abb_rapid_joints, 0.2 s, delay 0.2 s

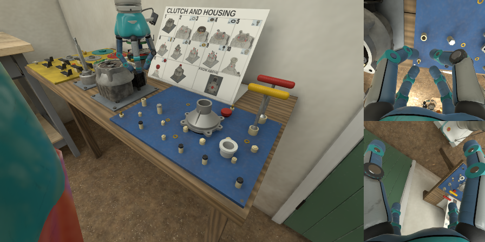R joints 121 70 -78 96 127 -109 -32, 383 -249 1301, 0 0 -100, 0 100 0, 126, tips 0 -73 123, 72 0 123, 0 72 123, -72 0 123. L joints 56 99 -74 115 -88 67 1, 353 479 940, 1 1 -100, 88 -48 0, 26, tips 0 20 123, 20 0 123, 0 -20 124, -20 0 123. Torso joints 483. Base. Head 47 37. Camera 135 64 1090, 54 58 -61, 73 -68 0
T_ROB_R: MoveAbsJ [121.2,70.2,-77.5,95.8,126.5,-109.0,-32.3], vmax, fine, tool0;
T_ROB_R: g_MoveTo 126.1;
T_ROB_R: Set_thumb [0.0,-72.6,123.2];
T_ROB_R: Set_index [72.4,0.0,123.3];
T_ROB_R: Set_middle [0.0,72.4,123.3];
T_ROB_R: Set_ring [-72.4,0.0,123.3];
T_ROB_L: MoveAbsJ [56.3,98.9,-73.8,115.2,-87.7,66.8,1.2], vmax, fine, tool0;
T_ROB_L: g_MoveTo 26.3;
T_ROB_L: Set_thumb [0.0,19.6,123.3];
T_ROB_L: Set_index [19.9,0.0,123.3];
T_ROB_L: Set_middle [0.0,-20.0,123.7];
T_ROB_L: Set_ring [-19.9,0.0,123.1];
Set_torso [482.8];
Set_base [0.0,0.0,0.0];
Set_head [47.2,37.4];

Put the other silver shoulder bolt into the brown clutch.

T_ROB_L: MoveAbsJ [54.9,89.9,-72.9,117.9,-95.0,67.8,62.0], vmax, fine, tool0;
T_ROB_L: g_MoveTo 26.4;
T_ROB_L: Set_thumb [0.0,19.7,123.3];
T_ROB_L: Set_index [20.4,0.0,123.3];
T_ROB_L: Set_middle [0.0,-20.2,123.7];
T_ROB_L: Set_ring [-20.0,0.0,123.0];
Set_base [-0.3,0.0,0.0];
Set_head [47.1,37.4];
